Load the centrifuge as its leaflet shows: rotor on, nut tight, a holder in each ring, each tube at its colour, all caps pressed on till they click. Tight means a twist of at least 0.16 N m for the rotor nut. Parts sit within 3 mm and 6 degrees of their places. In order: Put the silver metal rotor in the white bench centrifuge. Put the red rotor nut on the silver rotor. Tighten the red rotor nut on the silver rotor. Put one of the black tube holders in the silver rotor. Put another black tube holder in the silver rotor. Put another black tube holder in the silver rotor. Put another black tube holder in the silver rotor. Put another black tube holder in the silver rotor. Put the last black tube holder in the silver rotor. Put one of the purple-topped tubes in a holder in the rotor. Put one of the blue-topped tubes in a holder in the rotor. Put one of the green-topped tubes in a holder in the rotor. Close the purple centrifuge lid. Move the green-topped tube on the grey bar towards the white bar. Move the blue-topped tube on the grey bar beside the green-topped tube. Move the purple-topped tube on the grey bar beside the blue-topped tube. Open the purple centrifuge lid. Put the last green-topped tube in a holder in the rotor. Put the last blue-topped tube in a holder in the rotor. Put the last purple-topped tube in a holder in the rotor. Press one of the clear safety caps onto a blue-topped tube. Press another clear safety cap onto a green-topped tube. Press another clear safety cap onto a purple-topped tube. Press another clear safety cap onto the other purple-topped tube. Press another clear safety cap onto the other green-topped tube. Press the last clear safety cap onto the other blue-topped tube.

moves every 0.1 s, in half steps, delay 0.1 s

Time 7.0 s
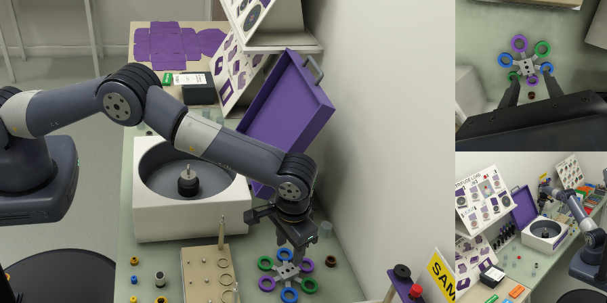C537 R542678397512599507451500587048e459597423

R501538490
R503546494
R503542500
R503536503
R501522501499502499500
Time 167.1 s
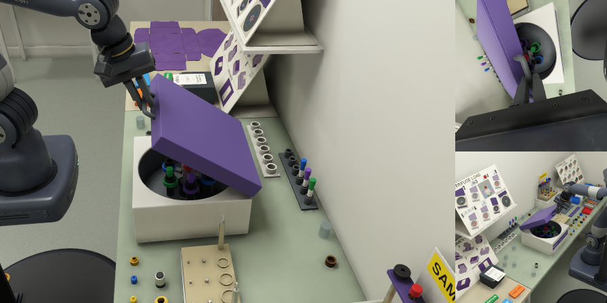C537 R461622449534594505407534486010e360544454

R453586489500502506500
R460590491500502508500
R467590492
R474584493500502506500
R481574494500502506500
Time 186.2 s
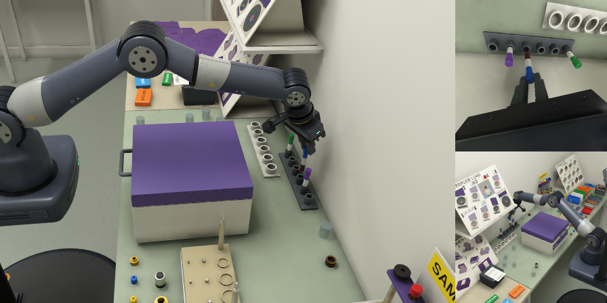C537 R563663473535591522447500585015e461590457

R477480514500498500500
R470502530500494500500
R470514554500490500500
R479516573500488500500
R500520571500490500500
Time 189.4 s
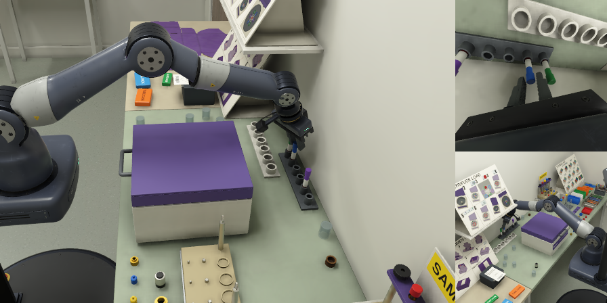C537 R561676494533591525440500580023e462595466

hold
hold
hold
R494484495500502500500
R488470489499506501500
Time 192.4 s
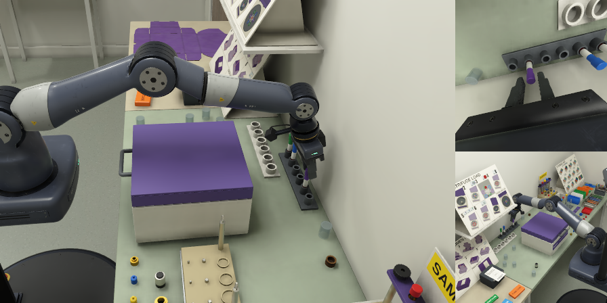C537 R564676463527596506479500598028e466601456

hold
R499498499500502500482
hold
hold
hold
hold
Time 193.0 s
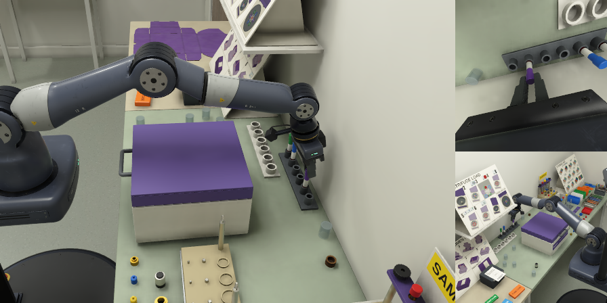C537 R565676463527596506480500598015e466601456

hold
hold
hold
R497486500
R497472500
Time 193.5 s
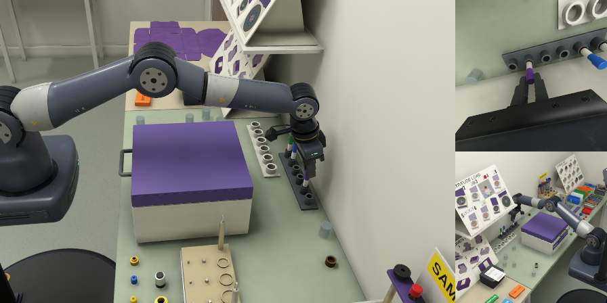C537 R565676463527596506480500598015e466601456

R497458500
R497450503
R495452523
R492462544
R488470567
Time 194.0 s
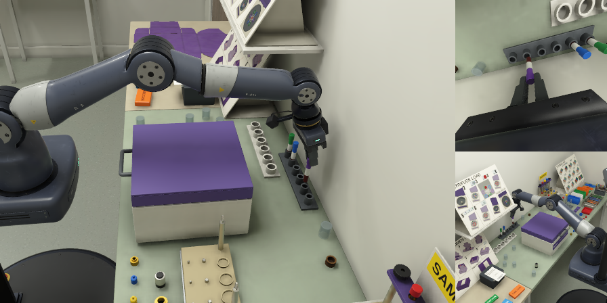C537 R564666465527596506480500598015e464597457

R486484574
R489506566
R492522544
R494528522
R497522506
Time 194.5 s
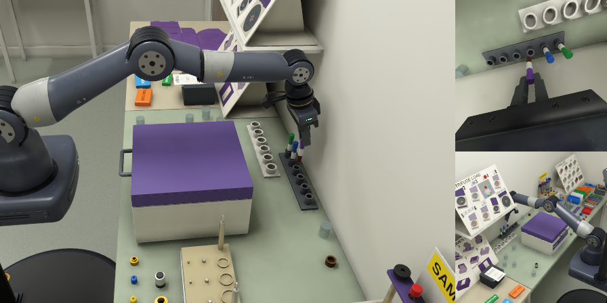C537 R562664482527596506480500598015e463596466

R499512499
hold
hold
hold
hold
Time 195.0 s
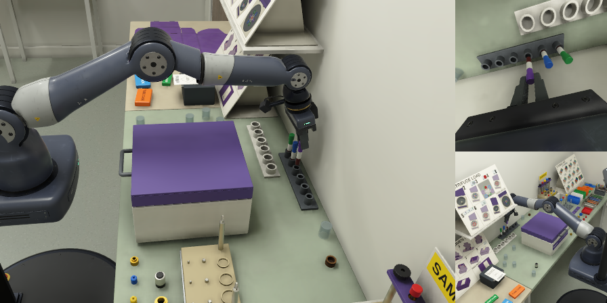C537 R562668483527596506480500598015e463597466

R499502499
R499506499
R499510499
R499510499
R499510499
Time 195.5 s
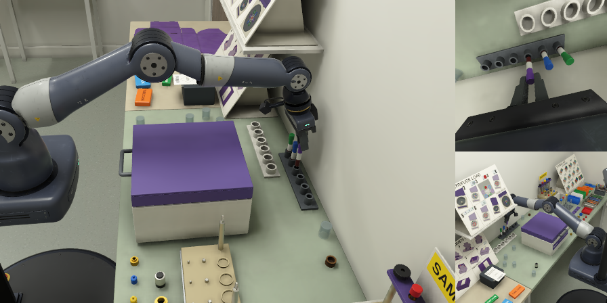C537 R562669483527596506480500598015e463598466

R499510499
R497506497
hold
hold
hold
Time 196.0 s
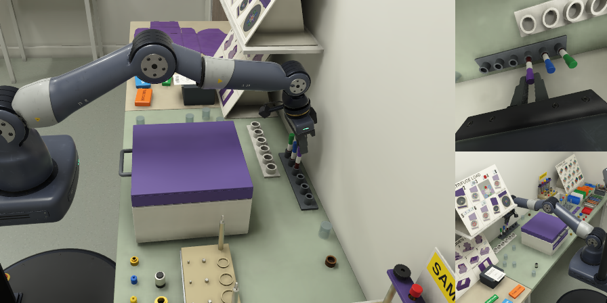C537 R562671482527596506480500598015e464598466

R499508499
R499516499
R499518499
R499514499
R497508500
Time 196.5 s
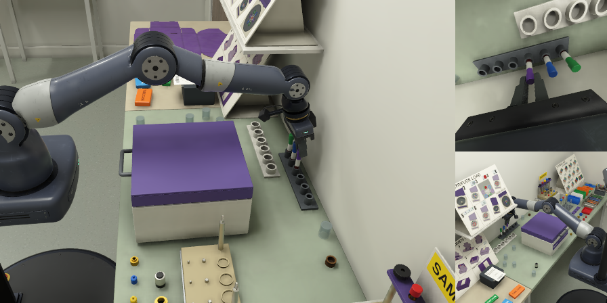C537 R562675482527596506480500598015e464599466

R497502500499500499510
R499498499499500499508
hold
hold
hold
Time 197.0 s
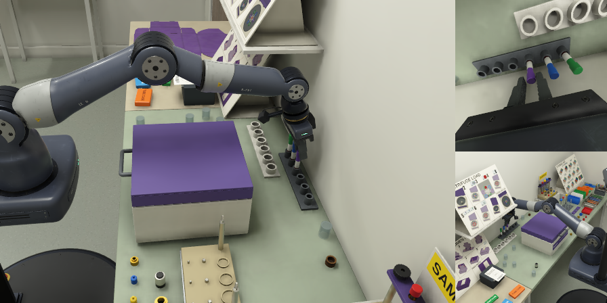C537 R562676482527596505480501598023e464599466

hold
hold
hold
hold
R493482499501496501500
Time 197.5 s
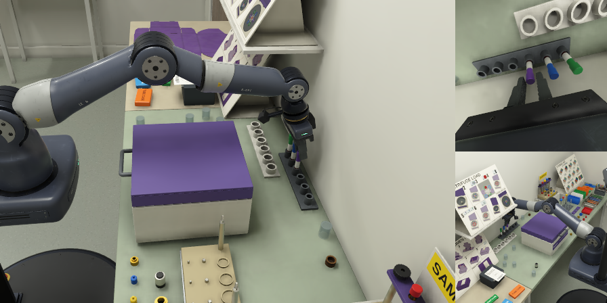C537 R562676482527596505480500598023e464599466

R484462496501494501500
R466436490499488501500
R444416484494480503500
R421414477492472503500
R404426469492468503500
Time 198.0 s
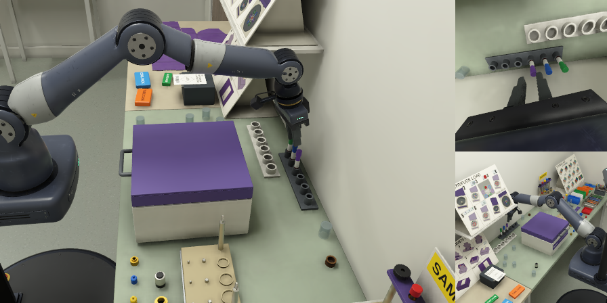C537 R553661480525597506468502595023e458587465

R389442464492464503500
R382458463490458505500
R378472462489456503500
R376482460489454503500
R374488461489452503500
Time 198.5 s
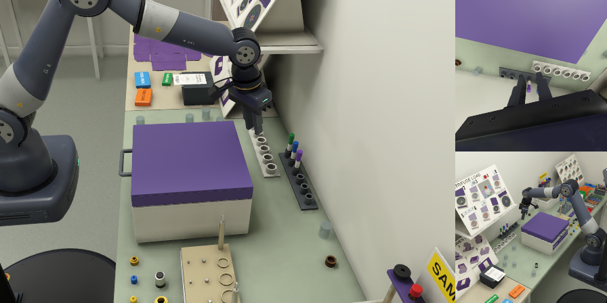C537 R522649471521598506435509576023e435560459

R376490460487452502500
R375490459487452499500
R375490459489452498500
R375490459489452498500
R375490459489454498500
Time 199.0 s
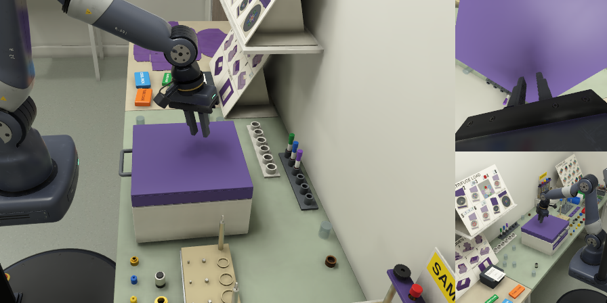C537 R488646460520598504409517538023e407546454

R379492460490458496500
R379494460491460495500
R379502460493462496500
R388512463494466495500
R411530470494474495500
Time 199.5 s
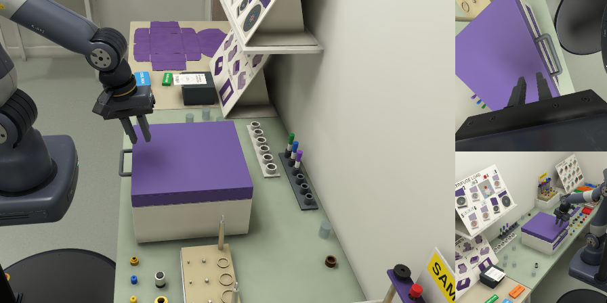C537 R455645449524597504403524499023e373542452

R437544477496482496500
R471542487499488499500
R494532495499494501500
R501518499
R501506499
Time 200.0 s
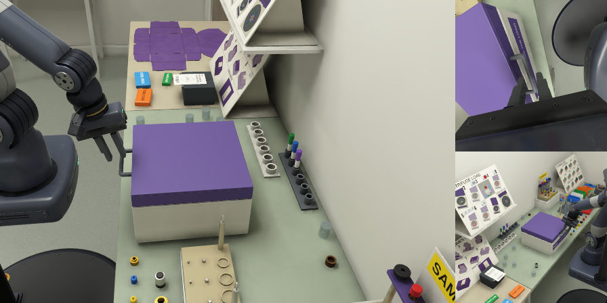C537 R443655446525597504404526486023e364543455

hold
hold
hold
hold
R503502500
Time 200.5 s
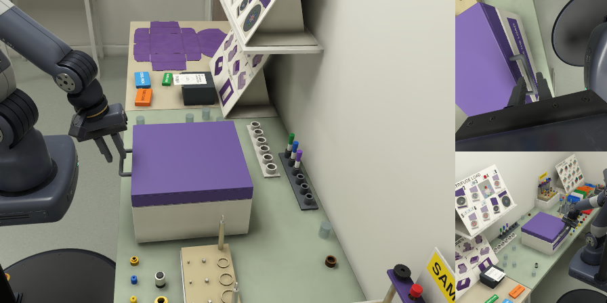C537 R443655446525597504404526486023e365543454

hold
R503500500
hold
hold
hold
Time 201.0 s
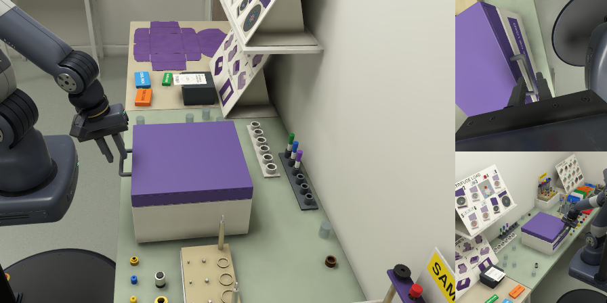C537 R444655446525597504404526486023e366543454

hold
hold
hold
R501506501
R504512504
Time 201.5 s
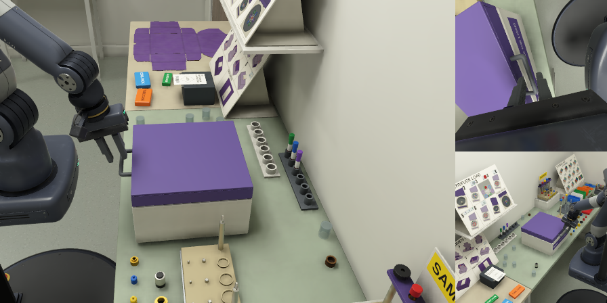C537 R444655446525597504404526486023e366543454

R506518503
R506522503
R504522501
R506516500
R504510498
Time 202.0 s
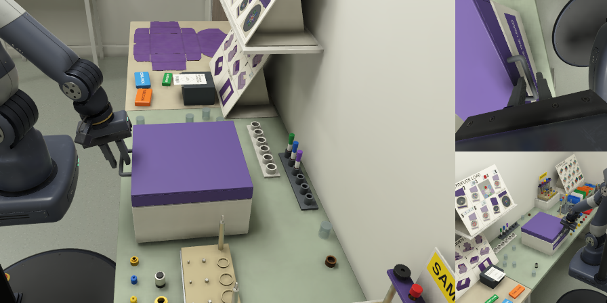C537 R445661447525597504404526486023e373542453

R503504500
hold
hold
R501500499500500500484
hold
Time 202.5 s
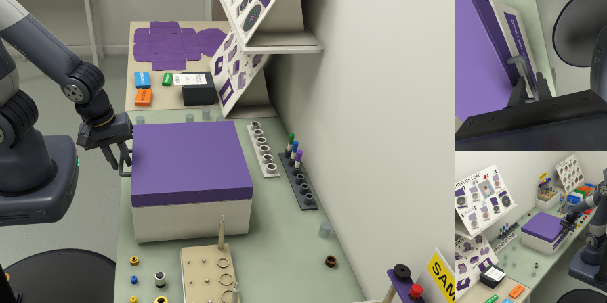C537 R446661447525597504404526486022e375542453

hold
hold
hold
R500500500500500500497
R500500500500500500497
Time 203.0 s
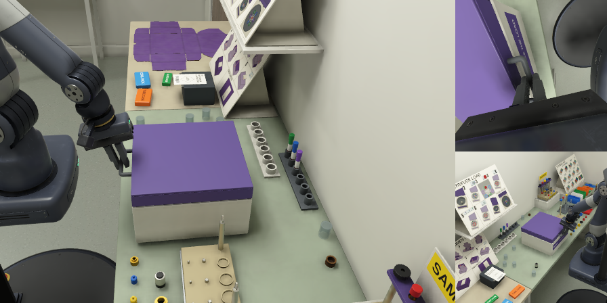C537 R446662446525597504404526486010e375542452

R500500500500500500497
R500500500500502500497
R500500500500502500497
hold
hold
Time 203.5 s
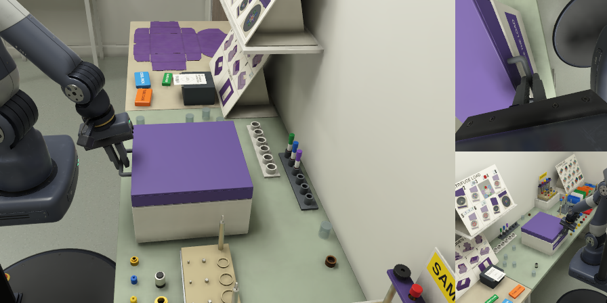C537 R446662446525597504404526485010e375542452

R500488500501500499497
R503472500500500497497
R507446501500502497500
R513424501501502496500
R523410502501502493500
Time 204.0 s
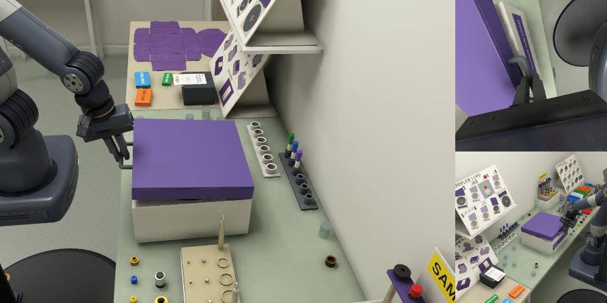C537 R447653447526597504405526485010e369542453

R531406504501502493500
R541404505501502493500
R548406506500502492500
R557410509500502492500
R564414510501502490500
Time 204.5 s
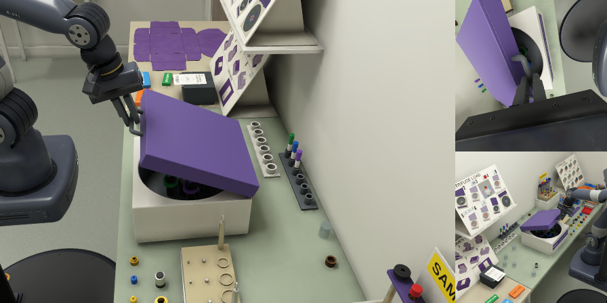C537 R455628448529595505406530485010e359544454

R571420511
R578426512501502493500
R586432513502502491500
R588440513502500491500
R593448514502500491500
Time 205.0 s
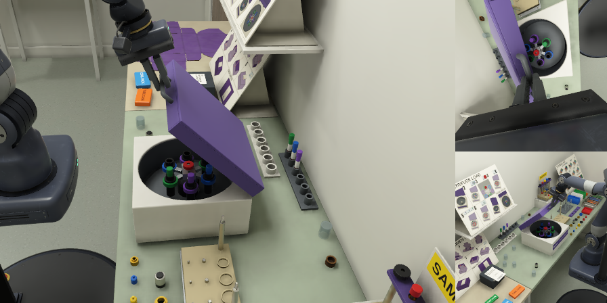C537 R474607451534594505407535486010e368542452

R595454514501500493500
R600460515501500493500
R603468515501500493500
R604476516501500493500
R606482518501500493500
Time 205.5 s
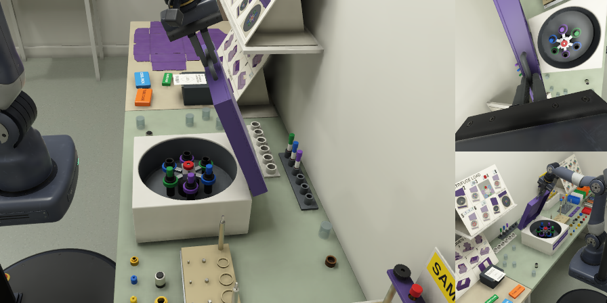C537 R499594455539592506409539486010e389542452

R607490516501500493500
R607496516500500494500
R604504516500500494500
R606512518501500493500
R603518518501500493500
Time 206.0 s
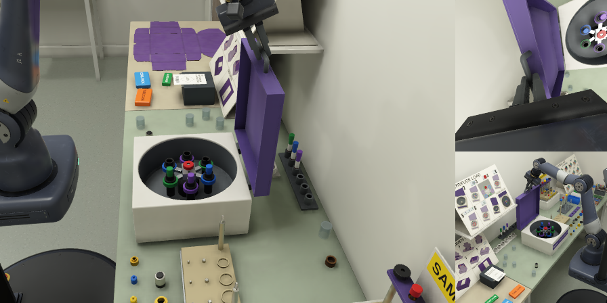C537 R527592459543590506411543487010e415549453

R601524517501498493500
R591528516
R577530513501498496500
R553524510501498496500
R531514507501498496500
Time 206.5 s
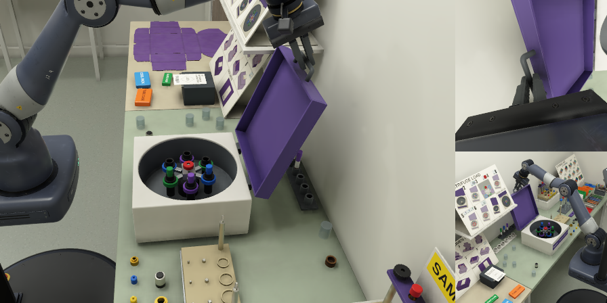C537 R551598462546588507412547488010e439563455

R516508504
R509504502
R504502501
R503502503
R503502503
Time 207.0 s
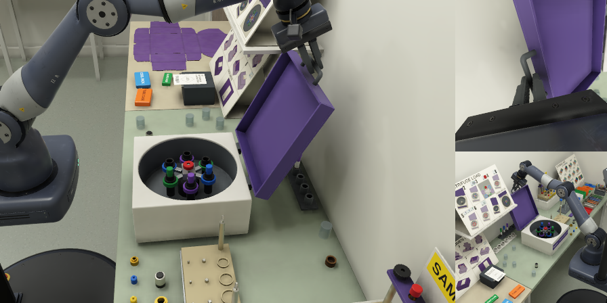C537 R555600463547588507413548487010e444568455

R503502503
R503500503
R503502503
hold
hold
R503498503500500497510
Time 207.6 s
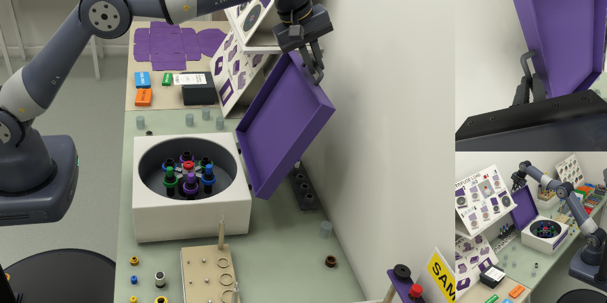C537 R555601463547588507413548487010e445569455

R503496503500500497508
R500494500
R496492496
R493488496
R489484498
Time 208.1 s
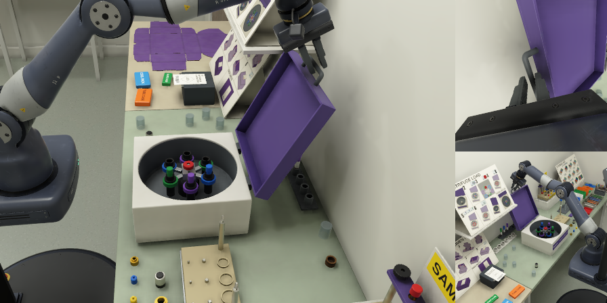C537 R556600464548587507414549487018e445569456

R486478498
R484474496
R484472496
R484474496
R489484498
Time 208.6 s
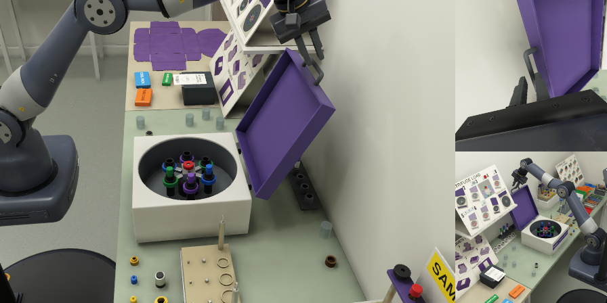C537 R553594463548587507414549487018e443567455

R494494497
hold
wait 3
R496498499
hold
hold
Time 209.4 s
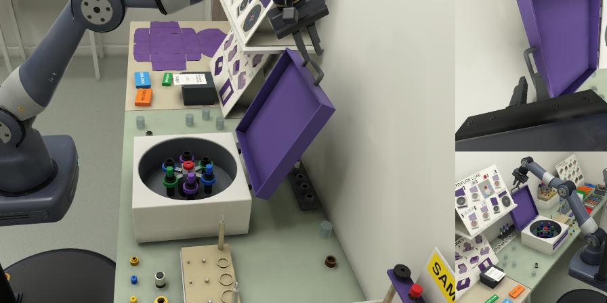C537 R551592463548587507414549487018e442566455

hold
R489482498
R476464497500498500510
R453444495494496503500
R435436495489496506500
R422460499485494505500
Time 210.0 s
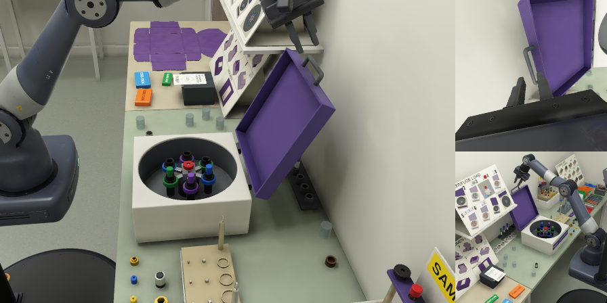C537 R546586462547588506413548485028e439563455

R414500505485492505500
R413540515482492505500
R418570525476490505500
R424586533473490505500
R428592537472490504500
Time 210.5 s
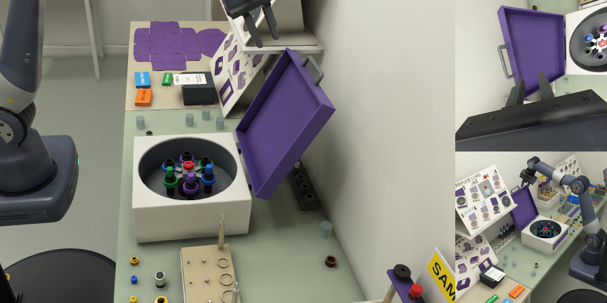C537 R524589466543590494413540471028e416549457

R432596538470490503500
R435594538470490503500
R437594540470488500500
R438594538470490500500
R440594540470490497500
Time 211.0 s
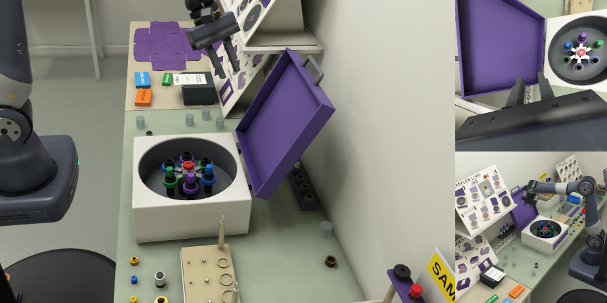C537 R506615477544586473416528453028e404545462

R445596542470490497500
R460596544471492496500
R482598549473492494500
R518590554473492494500
R554578557474494493500
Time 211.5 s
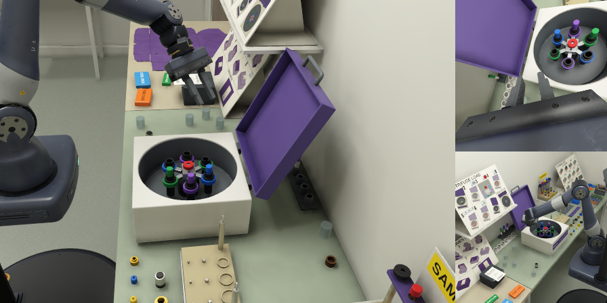C537 R494642490550574454422516440028e410550475

R583562554474496493500
R604544549476496491500
R612532543478496491500
R616526539481498494500
R618526534486500495500
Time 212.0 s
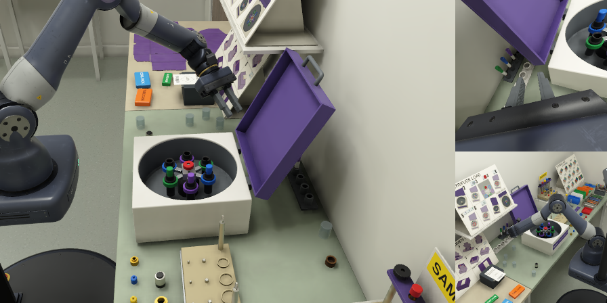C537 R517658504556557440425505434028e432573496

R616528527488502495500
R604528511493504499500
R592530497496504502500
R563522487500502500500
R534514480
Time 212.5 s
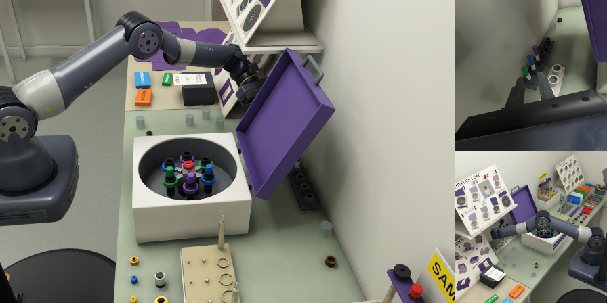C537 R547667510555550433423500436028e450606504

R516504485
hold
hold
hold
hold
hold
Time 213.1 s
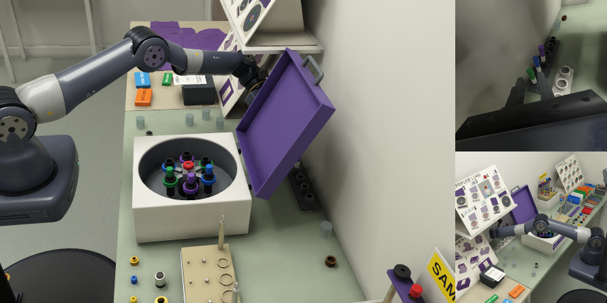C537 R552669508555550433423500436028e453611502

R498496496
hold
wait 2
R504500496
R508504491
R515510484
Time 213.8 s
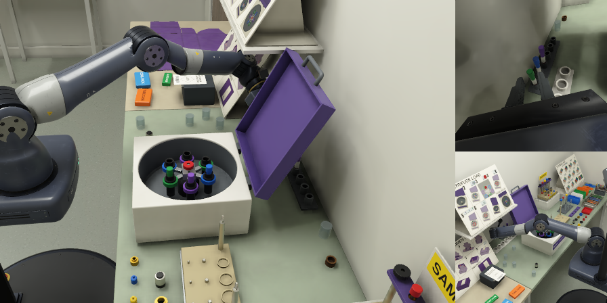C537 R552669508555550433423500436028e453611502

R519514479
R519516476
R515514478499500499500
R509508484
R507504490
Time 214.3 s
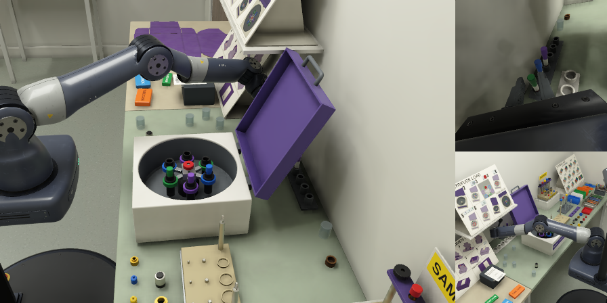C537 R557673503555550433423500436028e456616500

R503500494500500500500
hold
hold
hold
R499496499500500500482
hold
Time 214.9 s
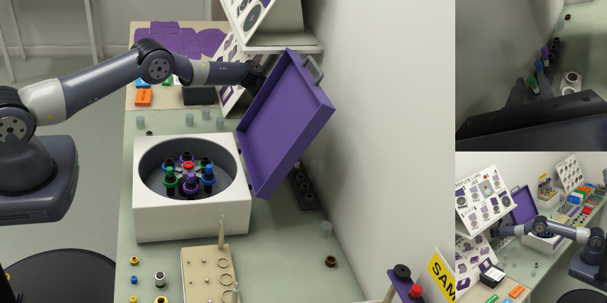C537 R558674501555550433423500436028e457617499

hold
hold
hold
R499500499500500500495
hold
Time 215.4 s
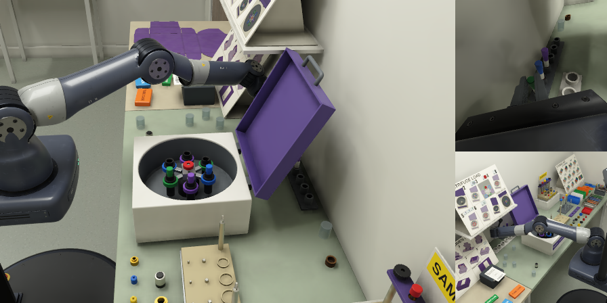C537 R558674502555550433423500436015e457617499

hold
hold
R497484497
R497468497
R497454497
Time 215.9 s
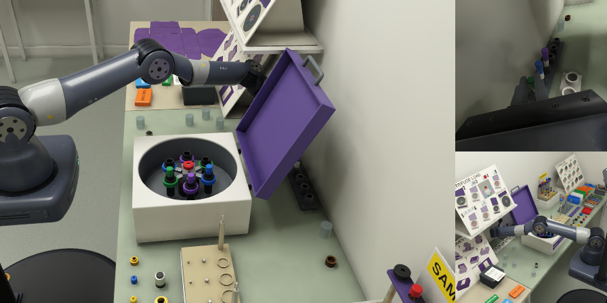C537 R558673502555549433423499436015e456617499

R489456498
R463472496
R435490495
R408500494
R389500494
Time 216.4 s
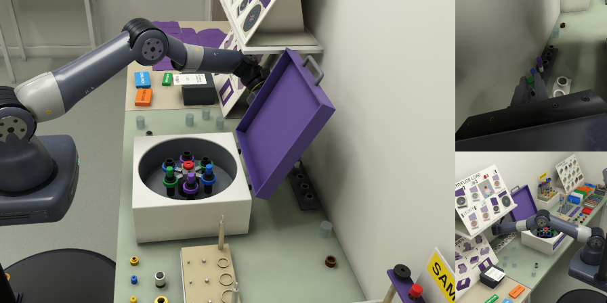C537 R550665501556549433423500436015e452602499

R382490496
R382474498
R393452505
R404434507500502500500
R416426488
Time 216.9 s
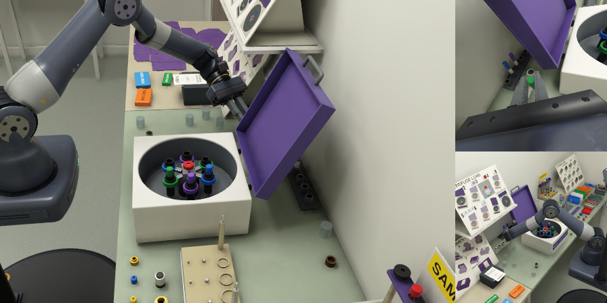C537 R520660502556549433423500436015e436578499

R428422464
R445428433
R458438413
R467448397
R472458391
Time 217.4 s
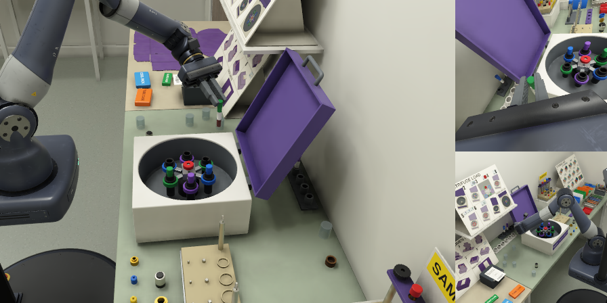C537 R503641490556549433423500436015e420558486

R477472392
R478488399
R484516420
R489538447
R495540473
